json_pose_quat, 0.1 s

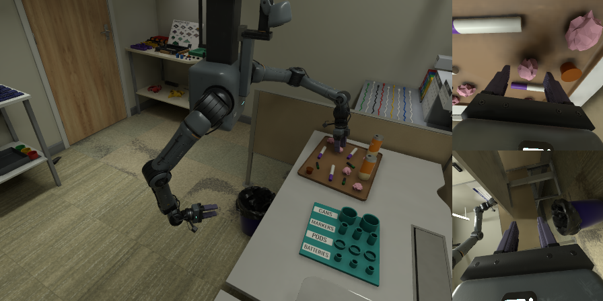R 32 -144 533, 78 62 -10, -8 -6 -99, 41. L 620 363 760, 23 -11 -97, 45 90 0, 70. Base. Camera 349 -1094 1581, -23 80 -56, 95 30 4
{"right": {"position": [0.032, -0.144, 0.533], "rotation": [0.605, -0.668, 0.323, -0.289], "gripper": 0.041}, "left": {"position": [0.620, 0.363, 0.760], "rotation": [0.126, 0.227, 0.965, -0.029], "gripper": 0.070}, "base": [0.000, 0.000, 0.000]}

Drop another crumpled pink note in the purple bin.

{"left": {"position": [0.620, 0.364, 0.747], "rotation": [0.127, 0.227, 0.965, -0.028]}}
